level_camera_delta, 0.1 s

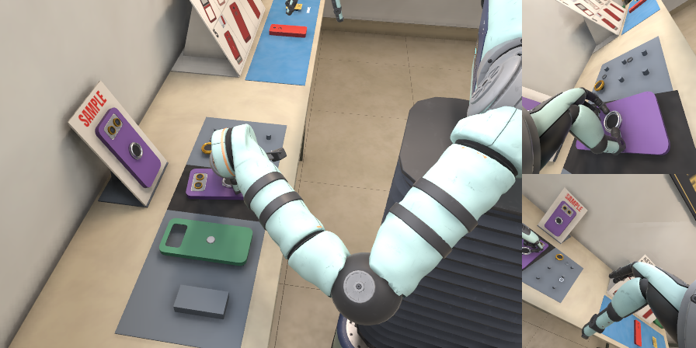R 103 388 848, 0 100 0, -94 0 35, 81, tips 13 -10 103, 18 89 104, 3 89 105. L -64 649 646, 7 100 6, 50 2 -87, 18, tips 14 -18 91, 15 -58 92, 6 -38 53. Camera 660, 0 70 72, 100 0 0

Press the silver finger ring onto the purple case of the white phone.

R500500500t500500500 L500499500500500500485t500492498i501509496m500500501
